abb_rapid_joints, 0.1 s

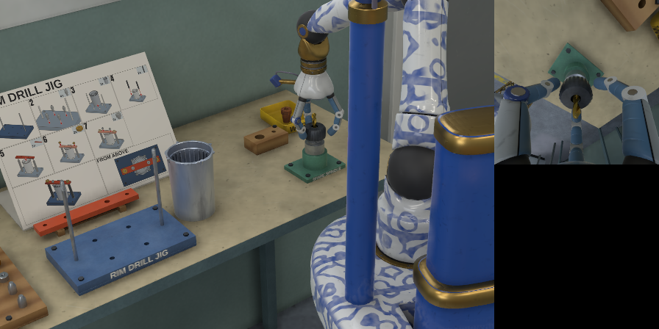R joints 31 29 52 106 -27 58 92, 487 70 110, 0 -1 -100, 52 -86 0, 60, tips 0 -37 146, 33 19 146, -34 19 147. Torso joints 482. Base. Camera -1132 553 982, 85 -17 -50, -22 -98 -5
MoveAbsJ [31.2,29.2,52.3,106.2,-27.4,58.1,91.6], vmax, fine, tool0;
g_MoveTo 60.5;
Set_thumb [0.0,-37.2,146.3];
Set_index [32.7,19.2,146.5];
Set_middle [-34.3,19.5,146.7];
Set_torso [481.8];
Set_base [0.0,0.0,0.0];

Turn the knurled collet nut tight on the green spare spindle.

MoveAbsJ [35.6,32.5,59.2,106.1,-32.3,60.5,68.0], vmax, fine, tool0;
g_MoveTo 60.9;
Set_thumb [0.0,-38.1,146.3];
Set_index [33.9,20.1,146.4];
Set_middle [-33.8,19.7,146.7];
Set_base [-0.1,0.0,0.0];
